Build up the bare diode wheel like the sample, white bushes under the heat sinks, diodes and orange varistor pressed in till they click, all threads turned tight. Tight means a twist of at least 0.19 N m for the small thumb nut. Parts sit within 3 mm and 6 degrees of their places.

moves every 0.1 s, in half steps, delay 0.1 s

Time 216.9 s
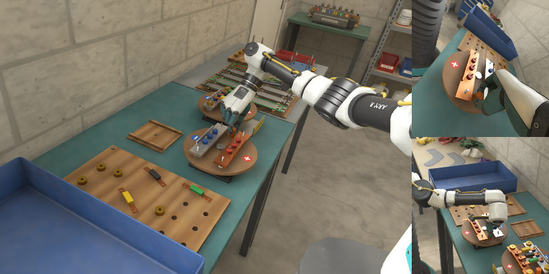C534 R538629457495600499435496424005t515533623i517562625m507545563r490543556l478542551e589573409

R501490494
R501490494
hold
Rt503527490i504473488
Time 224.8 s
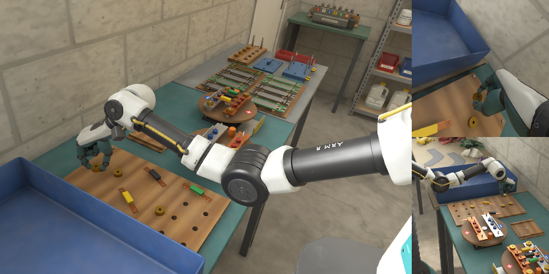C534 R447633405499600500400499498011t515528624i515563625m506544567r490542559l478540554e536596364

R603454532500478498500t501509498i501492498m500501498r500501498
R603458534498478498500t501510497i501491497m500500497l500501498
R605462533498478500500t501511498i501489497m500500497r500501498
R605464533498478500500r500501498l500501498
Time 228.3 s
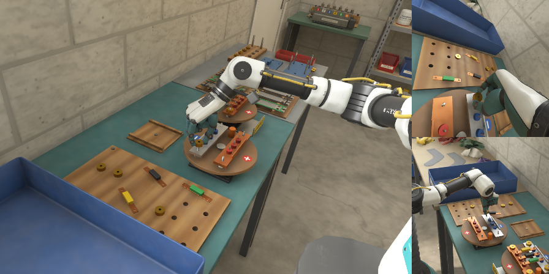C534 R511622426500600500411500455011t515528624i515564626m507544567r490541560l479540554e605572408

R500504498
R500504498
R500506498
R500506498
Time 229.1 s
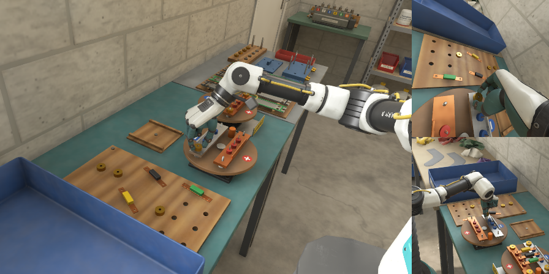C534 R511626426500600500411500455010t515528624i515563626m507544567r490541560l479540554e604575406

Ri501494498l500500501
Rt501506499i501493498
Rt501505499i501495499m500500499r500500499l500500499
R500498498t500503500i500497500l500500499
R498496498t499500500i499500500m500500501r500500501
R496496491t500498500i500502500m500500501r500500501
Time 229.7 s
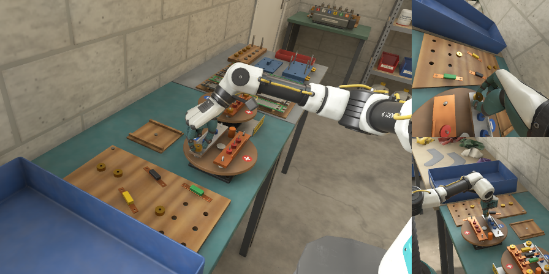C534 R511626426500600500411500455010t515528624i515563626m507544567r490541559l478540554e604576406

R494498479t500496500i500504500l500500501
R490498469t500496500i500505500
R482496471
R478496480
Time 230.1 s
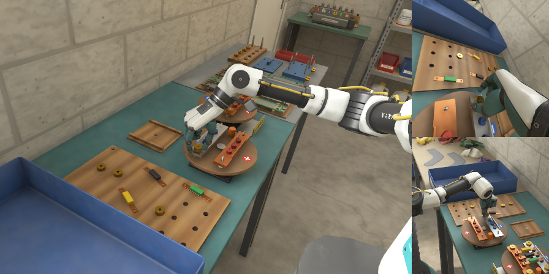C534 R510626423500600500411500455018t514522625i515567626m507544568r490541560l478540554e604577406

R473496489t500502499
R474498501
R475498509t497505499
R481498518t494506499
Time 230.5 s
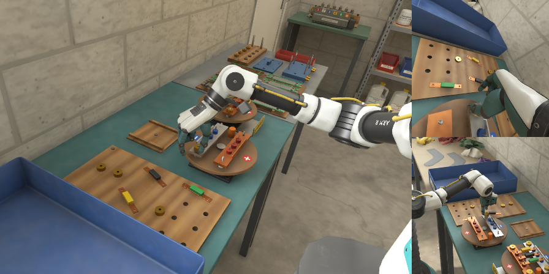C534 R505626421500600500411500455023t520518625i515569626m507544568r490541560l478540554e599584403

R487498525t490506499
R495498527t488506499
R505498532502498500500
R515496525t484494500
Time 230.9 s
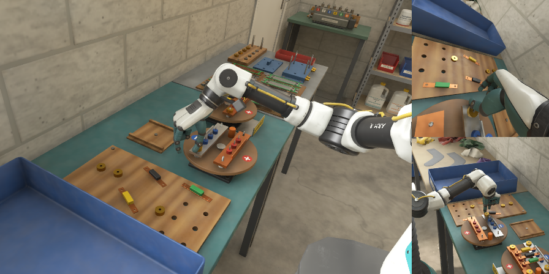C534 R503626423499600499410499456011t524531623i515569626m507544568r490541560l478540554e594587401

R528498515t487489501
R531498502t491486502
R529496490t498488502
R518496480t505496501i500501499
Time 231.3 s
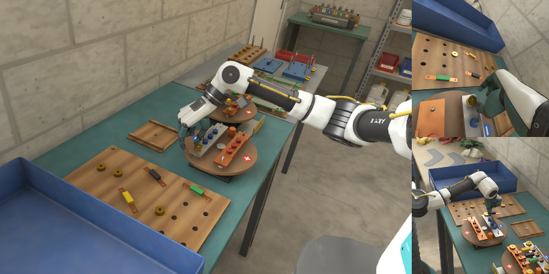C534 R506627427500600500411500455017t506524623i515569626m507544568r490541560l478540554e598582404

R509496474t508502501i500501500m500500502r500500501l501500501
R499498474t508504501i500501500r500500502l501499502
R489496478t507506500m500500502l501499502
R482496481t505508500m500500502r500500502
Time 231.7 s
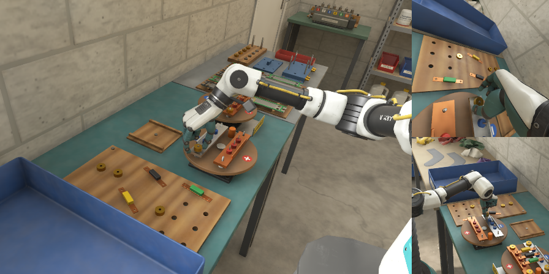C534 R509626423500600500411500455024t512518625i515570626m507544569r490541561l479540555e603579405

R475496489t503509499r500499501l500500501
R473498497t501510499
R475498507t498509498
R481498516t495506499
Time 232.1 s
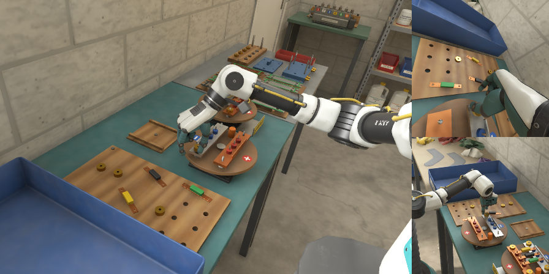C534 R505626421500600500411500455019t520523625i515570626m507544571r490541563l479539557e598584402

R490498522t494502499
R501498524t494498500
R511498522t495495501
R520498516t495492501
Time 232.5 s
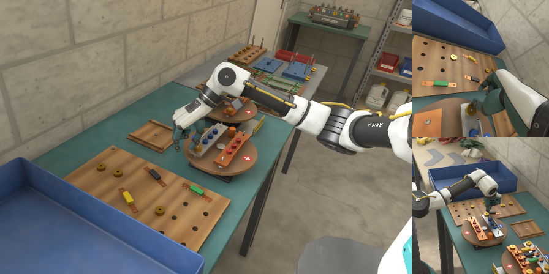C534 R502626425500600500411500455009t517533622i515570626m507544571r490540563l479539557e593587401

R524498509t497489502
R529498500t500487503
R529498490t502486503
R522500479t506487503
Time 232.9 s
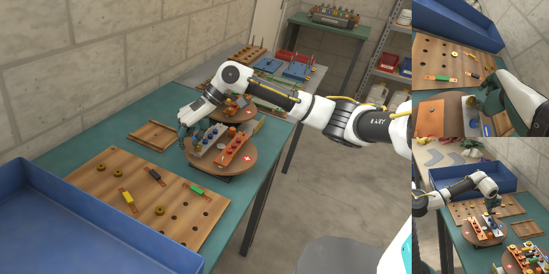C534 R506626428500600500411500455011t509530623i515570626m507544571r490540563l479539557e597582404

R510498471t508493501
R500496471t506498500
R491496475t504501500
R482498483t500505500m500500501r500500501l500500501
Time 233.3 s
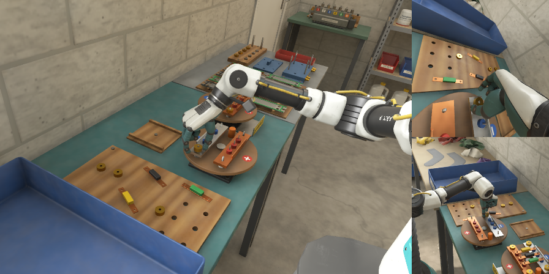C534 R509626423500600500411500455024t516517625i515570626m507544571r490540563l479539557e602579405

R478498490t499506499m500500502
R477498499t497507499r500500501
R477496509t496508499
R481496516t493508499
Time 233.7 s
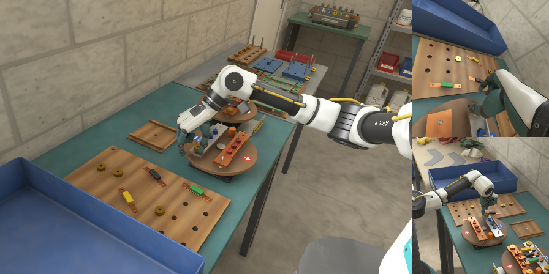C534 R505627421500600500411500455022t520519625i515570626m507544573r490540564l478539558e598585402

R486498523t489508499
R495498527t487505499
R508496529t487498499
R519498521t491494500
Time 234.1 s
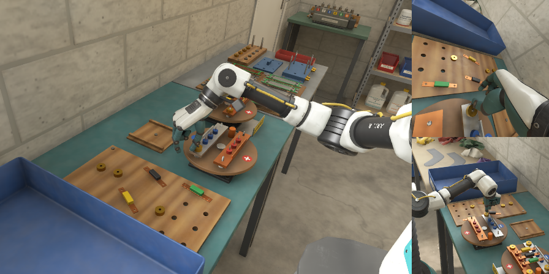C534 R502626424500600499410499455009t517532623i515570626m507544573r490540564l478539558e593587401

R526498509t494491501
R522498499t499493501
Rt503494501
Rt505496501
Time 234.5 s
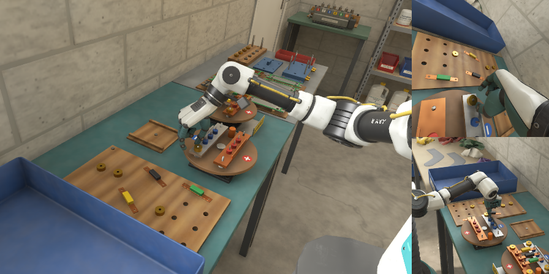C534 R507627428500600500411500455016t507525623i515570626m507544573r490540564l478539558e597583403

R500496498t506498501
Rt507499501
R507496494t507500501
R514496487t507501501
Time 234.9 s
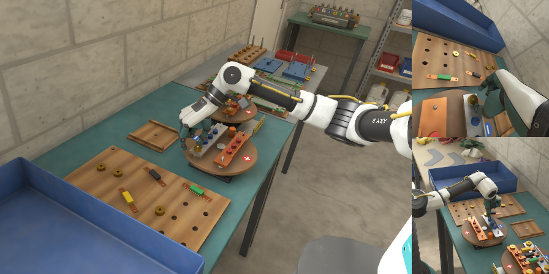C534 R507627428500600500411500455020t510522624i515570626m507544573r490540564l478539558e597583404

R516496478t507502500
R511496473t507503500
R500496471t506505500
R488496474t504506499
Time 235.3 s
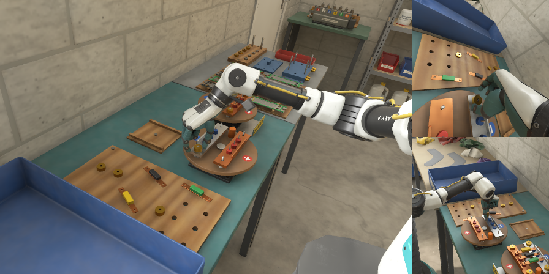C534 R509627425500600500411500455022t516519625i515570626m507544573r490540564l478539558e602579405

R482498481t501504499
R478498490t499504499
R478498501t497501500
R479498508t495500500
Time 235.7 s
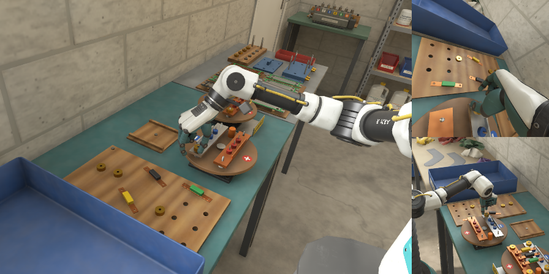C534 R506627421500600500411500455017t520525624i515570626m507544573r490540564l478539558e600583403

R483498516t493499500
R490498522t491498500
R501498526t490496500
R511498524t491493501
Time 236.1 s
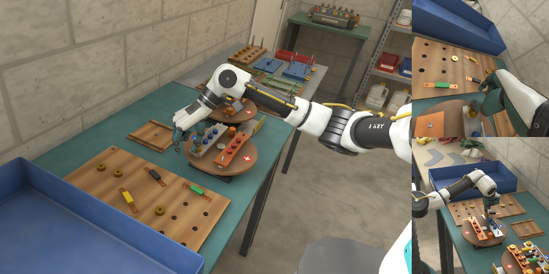C534 R502626423500600499411499455012t520530623i515570626m507544573r490540564l478539558e593587401

R520500518t493490501
R527498511t496488502
R531498500t500488502
R528496488t503490502
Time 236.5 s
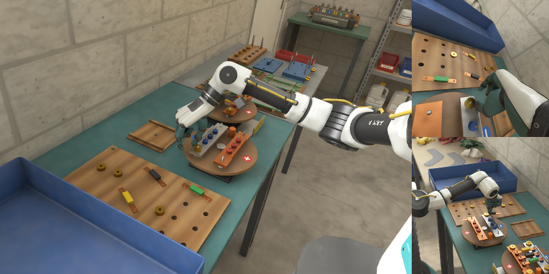C534 R505627427500600500411500455015t509527623i515570626m507544573r490540564l478539558e595584403

R518496480t504495501
R509496476t504499500
R499498474t503504500r500500501l501500501
R491498477t503506499
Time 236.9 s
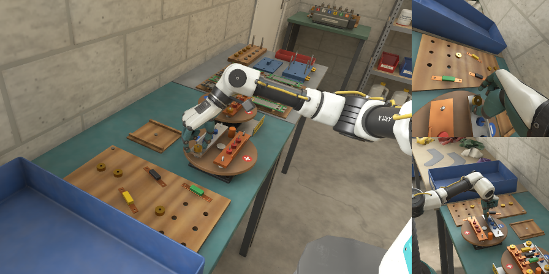C534 R509627424500600500411500455025t512517625i515570626m507544573r490540564l478539558e602579405

R482496483t502508499l500500501
R478496490t501508499
R475496497t500510499
R475496507t497510499
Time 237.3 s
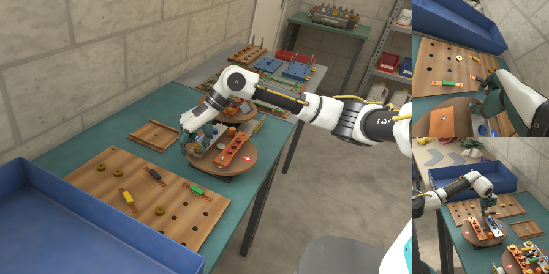C534 R507627421500600500411500455024t518518625i515570626m507544573r490540565l479539559e600583403

R479498517t495509499
R486498523t491507498
R497498527t489502499
R509498525t491497500
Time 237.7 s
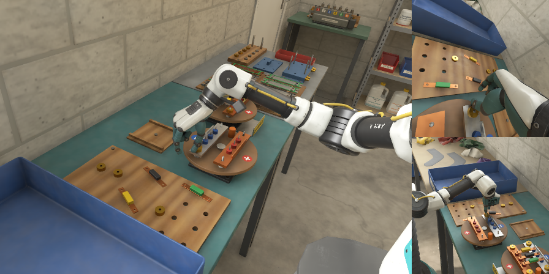C534 R503627423500600499410500455010t520531623i515570626m507544573r490540565l478539559e594587401

R518498517t494494501
R524496507t497492501
R526498499t500490502
R526498488t502489502
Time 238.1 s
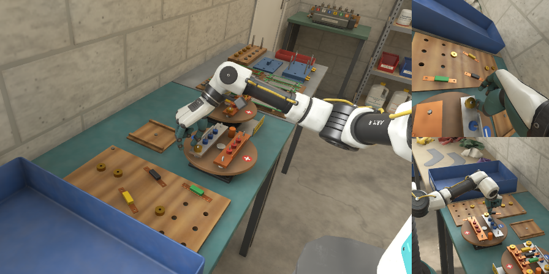C534 R505627427500600500411500455009t509532622i515570626m507544573r490540565l478539559e596584403

R520498486t505490502
R512498487t508493502
Rt509498501
Rt505501500
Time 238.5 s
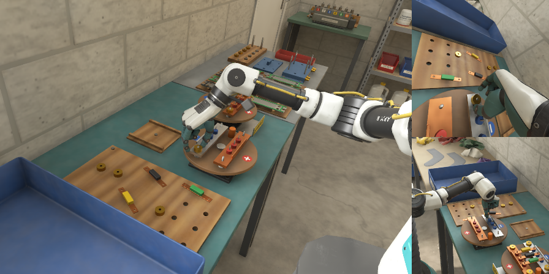C534 R509627426500600500411500455022t512519625i515570626m507544573r490540565l478539559e601580405

Rt501504500
R501498494t500505500
R501496484t500506499
R497496476t500506499
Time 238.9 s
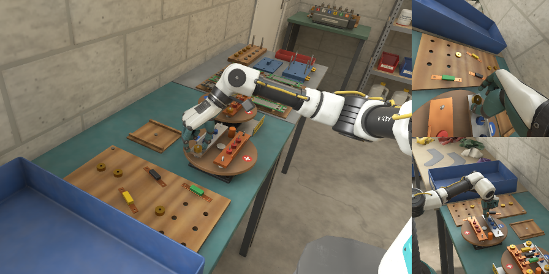C534 R509627426500600500411500455022t515520625i515570626m507544573r490540565l478539559e602579405

R488496474t501507499
R481496477t501508499
R475496487t501509499
R473498497t499510498
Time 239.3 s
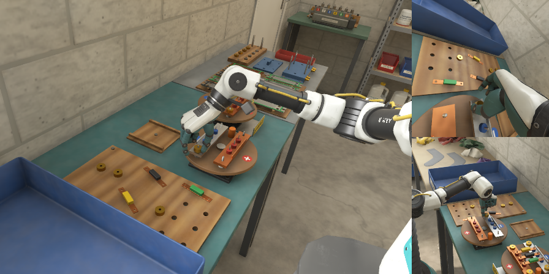C534 R508627421500600500411500455022t516519625i515570626m507544573r490540565l478539559e601581404

R473498510
R481498516t495505499
R490498522t494501500
R501498524t494498501
